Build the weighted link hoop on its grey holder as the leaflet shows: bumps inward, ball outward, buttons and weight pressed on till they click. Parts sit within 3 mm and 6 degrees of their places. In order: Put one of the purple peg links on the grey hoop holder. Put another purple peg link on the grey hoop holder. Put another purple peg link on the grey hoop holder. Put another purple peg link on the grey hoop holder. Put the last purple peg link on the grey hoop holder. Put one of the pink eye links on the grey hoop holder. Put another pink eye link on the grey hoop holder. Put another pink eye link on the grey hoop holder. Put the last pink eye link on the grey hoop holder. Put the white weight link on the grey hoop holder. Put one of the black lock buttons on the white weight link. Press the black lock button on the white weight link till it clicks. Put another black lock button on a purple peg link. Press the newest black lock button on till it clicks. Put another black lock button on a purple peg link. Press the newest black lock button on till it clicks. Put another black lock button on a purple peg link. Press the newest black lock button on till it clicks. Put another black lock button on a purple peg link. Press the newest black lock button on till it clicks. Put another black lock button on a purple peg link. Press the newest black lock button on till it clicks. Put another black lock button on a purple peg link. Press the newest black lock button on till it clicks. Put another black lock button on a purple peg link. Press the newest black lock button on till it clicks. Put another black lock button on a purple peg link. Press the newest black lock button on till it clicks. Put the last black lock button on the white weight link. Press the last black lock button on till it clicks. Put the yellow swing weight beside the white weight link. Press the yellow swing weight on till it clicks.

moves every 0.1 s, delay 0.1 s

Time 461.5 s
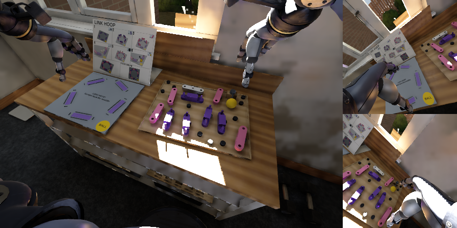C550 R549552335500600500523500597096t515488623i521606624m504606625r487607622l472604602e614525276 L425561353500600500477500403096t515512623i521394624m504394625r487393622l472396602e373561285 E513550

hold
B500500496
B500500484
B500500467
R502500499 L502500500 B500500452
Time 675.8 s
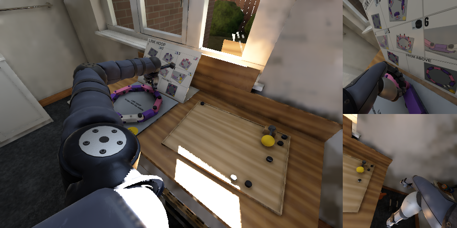C543 R607554272500600500583500555096t515488623i521606624m504606625r487607622l472604602e614527184 L476622441500600499531500405015t515470624i524441625m506439625r490458557l478458551e437556353 E556543

Lr500498499
Lt501488497
hold
Lm500506498
hold
Lt501491498i499504499m500504498
L500500500t500497499i500501499m500501499
L500502500t500501500i500499500m500499500
L501501499t500502500i500498500m500498500
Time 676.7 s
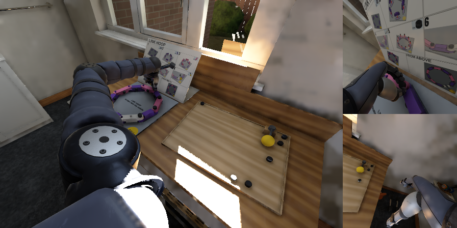C543 R607554272500600500583500556096t515488623i521606624m504606625r487607622l472604602e614527184 L476622441500600500531500405016t515471625i524440625m506439625r490457556l478458551e437556353 E556543

L501497499t500503500i500497500m500497500
L500488500t500504500i500496500m500496500
L502482498500501500500t500510500i500487500m500488500r500502503l500502504
L514485487500505500500i500487500m500489500l500501503
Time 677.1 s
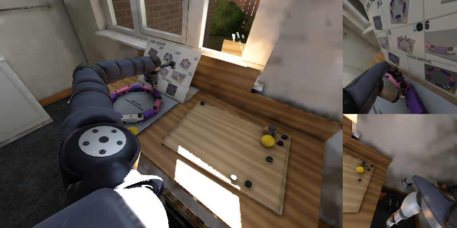C543 R607554272500600500583500556096t515488623i521606624m504606625r487607622l472604602e614527184 L476619441500600500531500405025t515475625i524436625m506435625r490457556l478458551e437556353 E556543

L528492474500510500500r500502506l501502506
L539497464500515500500r500500504l501501504
L544499459500517500500r500500503l500500503
L546500457500518500500r500500502l500500502
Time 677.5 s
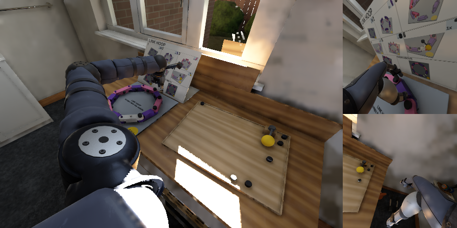C543 R607554272500600500583500556096t515488623i521606624m504606625r487607622l472604602e614527184 L491616427500600500511500401043t515482625i524424625m506425625r490459563l479461557e432554351 E556543

L547500457499518500500r500500502
L547500457499518500500r500500502
L547500458499518500500r500500502l501500501
L547501458499518499500
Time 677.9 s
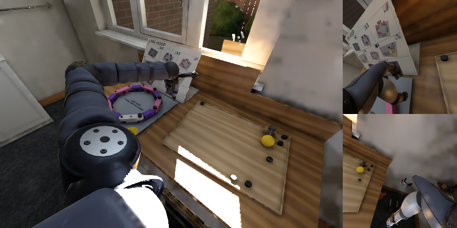C543 R607554272500600500583500555096t515488623i521606624m504606625r487607622l472604602e614527184 L511616409499600500485500401043t515483625i524424625m506425625r490459565l479461559e434555352 E556543

L547500457499517499500r500501501
L546500457500517500500e517503509
L546500457500518500500e521503510
L547500458500518500500
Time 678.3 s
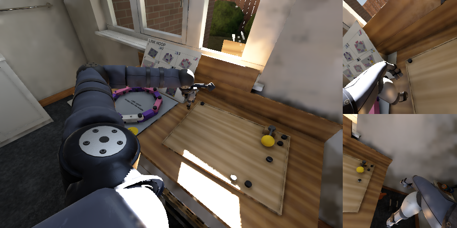C543 R607555272500600500583500555096t515488623i521606624m504606625r487607622l472604602e614527184 L531616390500600500460500408043t515483625i524424625m506425625r490460566l479461560e441557355 E556543

L547500458500518500500
L547500457499518500500
L546500457499518500500
L546500457500517499500e536505508
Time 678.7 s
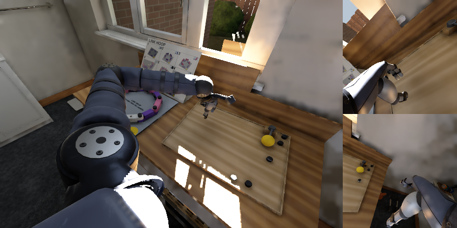C543 R607554272500600500583500555096t515488623i521606624m504606625r487607622l472604602e614527184 L550616372499600500437499422043t515483625i524424625m506425625r490460566l479461560e454560359 E556543

L547500458500517499500
L547499458500518500500
L546499457500518500500
L546500457500517500500
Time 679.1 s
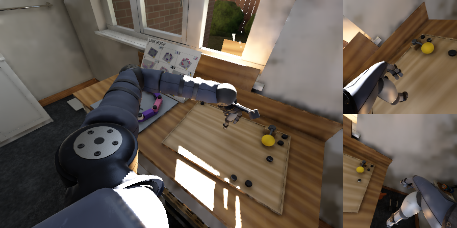C543 R607554272500600500583500556096t515488623i521606624m504606625r487607622l472604602e613526184 L570615354499600500419500441043t515483625i524424625m506425625r490460566l479461560e472562361 E556543

L546500457500517499500
L546500458499518499500e545503494
L546502458499518500500e547501491
L544510460500517500500e545505488
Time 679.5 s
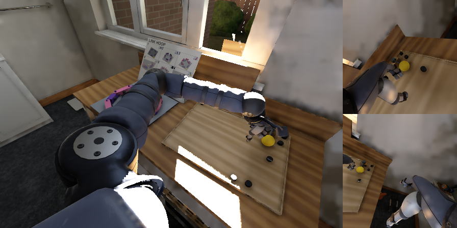C543 R607554272500600500583500555096t515488623i521606624m504606625r487607622l472604602e614527184 L587616338499600500408499461043t515483625i524424625m506425625r490460566l479461560e487564359 E556543

L539518464500514499500
L525523477500509499500
L510523490500504499500
L501515498
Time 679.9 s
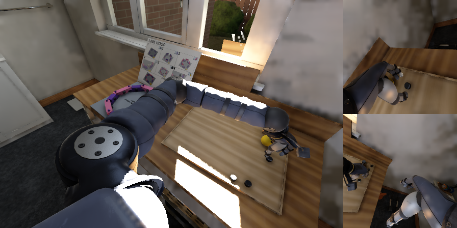C543 R607555272500600500583500555096t515488623i521606624m504606625r487607622l472604602e613527184 L601625325499600500402499478043t515483625i524424625m506425625r490460566l479461560e504569353 E556543

hold
hold
hold
hold
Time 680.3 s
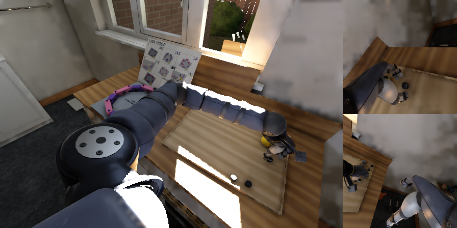C543 R607554272500600500583500556096t515488623i521606624m504606625r487607622l472604602e614527184 L601626324500600500402500478043t515483625i524424625m506425625r490460566l479461560e504570353 E556543

L500500501
hold
hold
L500507500t500495500i500504500m500504500
L500514501501501500500t500494500i500505500m500505500
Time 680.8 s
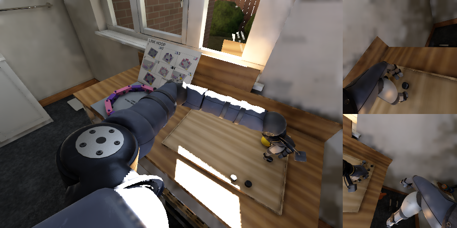C543 R607554272500600500583500555096t515488623i521606624m504606625r487607622l472604602e614527184 L601626325500600500402500478043t515483625i524424625m506425625r490460566l479461560e504570353 E556543

L499514501i500505500m500505500
L500509501500500500500t500495500i500505500m500505500
L500505500t500495500i500505500m500505500
Lt500495500i500505500m500505500
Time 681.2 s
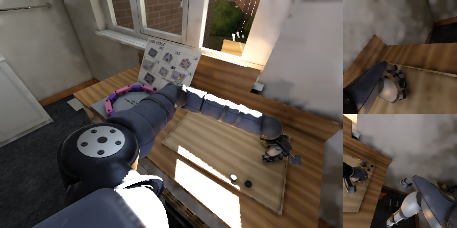C543 R607554272500600500583500555096t515488623i521606624m504606625r487607622l472604602e614527184 L601631325500600500402500479030t515476625i524431625m506432625r490460566l479461560e504573353 E556543

Lt501494500i500505500m500505500
Lt501494500i500505500m500505500
Lt501493499i500505500m500505500
Lt500493499i500505500m500505500
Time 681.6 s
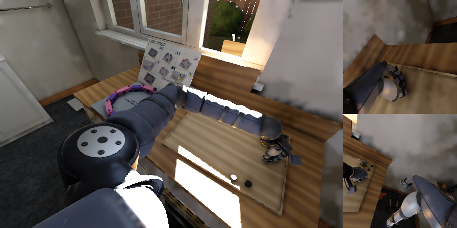C543 R607554272500600500583500555096t515488623i521606624m504606625r487607622l472604602e614527184 L601631325500600500402500479019t515472625i524438625m506438625r490460566l479461560e504573353 E556543

Lt500498499i500505500m500502500
Lt501495499i499501499m500501499
Lt501490497i499502498m500503498r500500498l500500498
Lt502485496i499504498m500505497r500500497
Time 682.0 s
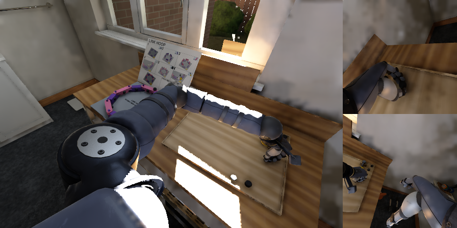C543 R607554272500600500583500556096t515488623i521606624m504606625r487607622l472604602e614527184 L601631325500600500402500479016t515471625i524440626m506440626r490460566l479461560e504573353 E556543

L500497501t501487497m500505498r500500497l501500497
L500492501i499505499r500500497
L500483500i498506498r500500497l501500497
L500479499t501490497r500500497
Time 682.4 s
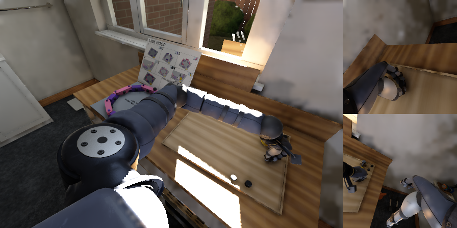C543 R607554272500600500583500555096t515488623i521606624m504606625r487607622l472604602e613527184 L601629325500600500402500478014t515468624i524439625m506440625r490460562l479461556e504571353 E556543

L500484499e500491502
Lr500499497l500500498e501494501
hold
hold
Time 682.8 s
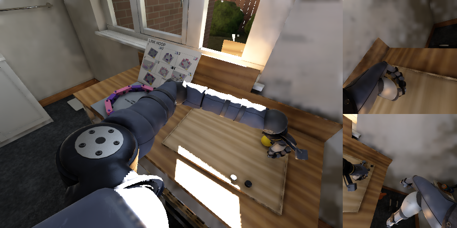C543 R607554272500600500583500556096t515488623i521606624m504606625r487607622l472604602e614527184 L601624325500600500402500478014t515469624i523439625m506440625r491460559l479461554e504569354 E556543

Lr499499498l500499499
hold
hold
L497489502500499500500t500489497r500498499l500499499
L492479507500498500500
